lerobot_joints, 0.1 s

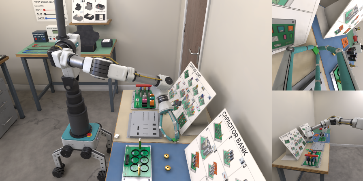R joints 102 36 -122 63 -124 74 -15, 759 -493 19, 32 -70 -64, -66 -65 38, 24, tips 0 -22 199, 8 5 199, -20 12 200. Torso joints 288. Base. Camera 651 -1330 799, -10 86 -51, 99 10 -2
{"j1.pos": 102.4, "j2.pos": 36.4, "j3.pos": -122.3, "j4.pos": 62.7, "j5.pos": -124.1, "j6.pos": 73.7, "j7.pos": -15.0, "grip.pos": 14, "thumb_x.pos": 0.0, "thumb_y.pos": -22.4, "thumb_z.pos": 199.4, "index_x.pos": 8.4, "index_y.pos": 4.9, "index_z.pos": 199.3, "middle_x.pos": -20.0, "middle_y.pos": 12.1, "middle_z.pos": 199.7, "t1.pos": 288.1, "forward.pos": 0.0, "left.pos": 0.0, "turn_left.pos": 0.0}

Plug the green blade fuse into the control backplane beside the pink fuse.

{"j1.pos": 102.4, "j2.pos": 36.4, "j3.pos": -122.3, "j4.pos": 62.6, "j5.pos": -124.1, "j6.pos": 73.7, "j7.pos": -15.1, "grip.pos": 4, "thumb_x.pos": 0.0, "thumb_y.pos": -13.4, "thumb_z.pos": 196.8, "index_x.pos": 0.6, "index_y.pos": 0.0, "index_z.pos": 195.2, "middle_x.pos": -8.5, "middle_y.pos": 4.6, "middle_z.pos": 195.6, "t1.pos": 288.0, "forward.pos": 0.0, "left.pos": 0.0, "turn_left.pos": 0.0}
